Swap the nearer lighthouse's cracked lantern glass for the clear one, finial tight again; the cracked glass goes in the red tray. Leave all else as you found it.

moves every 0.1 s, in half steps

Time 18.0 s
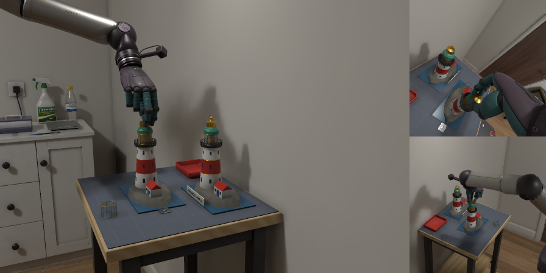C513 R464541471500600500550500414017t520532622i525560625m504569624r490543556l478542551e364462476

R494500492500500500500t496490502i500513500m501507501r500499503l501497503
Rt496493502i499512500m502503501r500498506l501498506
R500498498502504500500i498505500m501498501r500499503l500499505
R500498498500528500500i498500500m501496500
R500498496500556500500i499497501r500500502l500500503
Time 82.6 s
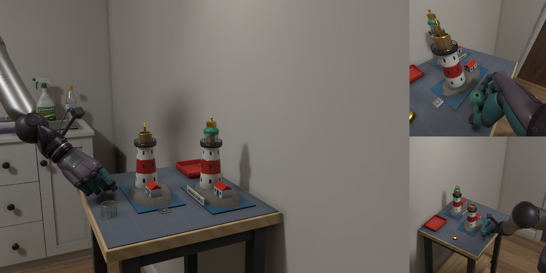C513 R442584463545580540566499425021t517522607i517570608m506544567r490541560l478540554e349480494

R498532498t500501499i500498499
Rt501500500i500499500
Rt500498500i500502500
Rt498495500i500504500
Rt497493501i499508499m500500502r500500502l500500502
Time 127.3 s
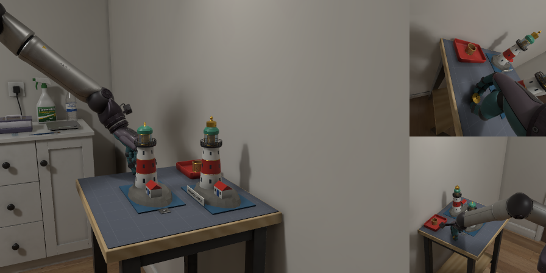C513 R454585503500600500594500467020t516531623i523566625m506567624r491540564l479539557e361477489

Rt500507498i500495499m500496499r500500497l501500497
Rt500506499
Rr500500497
Rm500496499r499500497l500500498
Rt501508498i499495499l500500498
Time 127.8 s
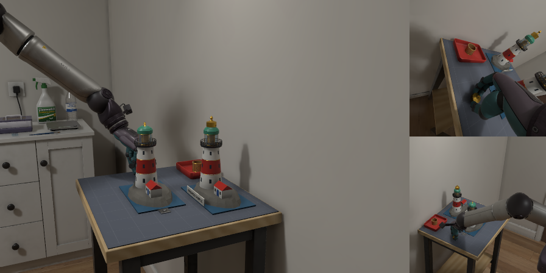C513 R454585503500600500594500467018t515532623i524565624m506566624r491540560l480539554e361477489

R500486498m500496499r500501497l500501498
R500464498r500501498
R502436492502502500500l500501499
R502412484502506500500m500495499r499501499l500501499
R505392472500510500500
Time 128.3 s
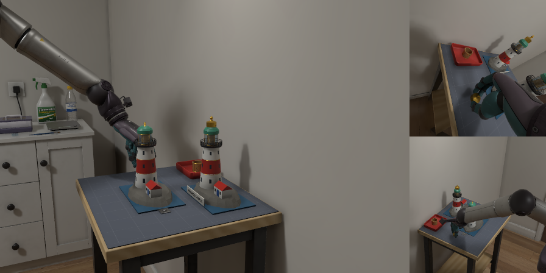C513 R454577502500600500594500466018t516532623i523565625m506565624r490541557l479540552e359472487

R509378462500516500500
R513370452500518500500t501509498i500495499r500502499l500501499
R515368446500520500500
R515368446500520500500
R515370446500520500500
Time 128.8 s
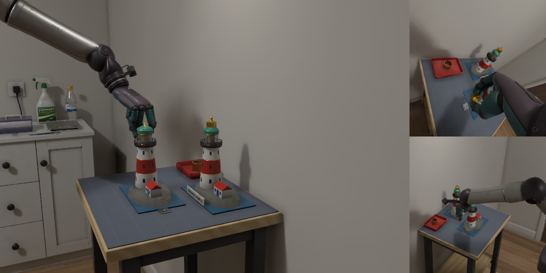C513 R457552494500600500589500455018t516532623i524565625m506565625r490543556l478542551e356459477

R513386450500508500500t501510497i499494499m500495498
R511412454500488500500
R509442460500468500500
R507464466500452500500
R507478468500440500500
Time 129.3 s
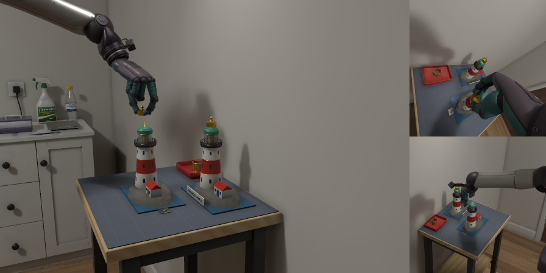C513 R459536485500600500593500463017t516532623i524564625m506565625r490543556l478542551e355449466

R507486468500428500500
R507492468500420500500
R505494468500416500500
R505494468500416498500
R505494470502418498500
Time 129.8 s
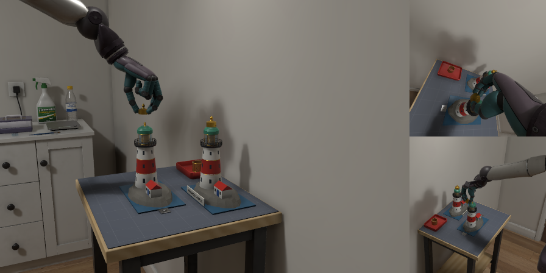C513 R461535479499600499599502515017t516532623i524564625m506565625r490543556l478542551e361441446

R507494474502420498500
R507496474502420498500
R506496478502412500500
R506498480502402500500
R504498482504388500500
